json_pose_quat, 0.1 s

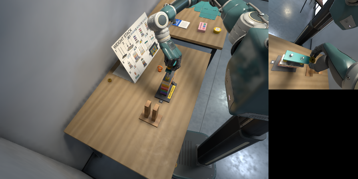R 296 -196 282, 4 8 -100, -85 53 0, 22, tips 14 28 125, 24 64 125, 6 67 125, -10 43 56, -21 40 53. Base. Camera 338 371 868, 15 -55 -82, -98 -21 -4
{"arm": {"position": [0.296, -0.196, 0.282], "rotation": [0.037, -0.484, 0.874, 0.023], "gripper": 0.022, "thumb": [0.014, 0.028, 0.125], "index": [0.024, 0.064, 0.125], "middle": [0.006, 0.067, 0.125], "ring": [-0.010, 0.043, 0.056], "little": [-0.021, 0.040, 0.053]}, "base": [0.000, 0.000, 0.000]}

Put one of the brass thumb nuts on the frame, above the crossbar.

{"arm": {"gripper": 0.027, "thumb": [0.014, 0.025, 0.125], "index": [0.024, 0.067, 0.125], "middle": [0.006, 0.068, 0.125], "little": [-0.021, 0.041, 0.052]}}
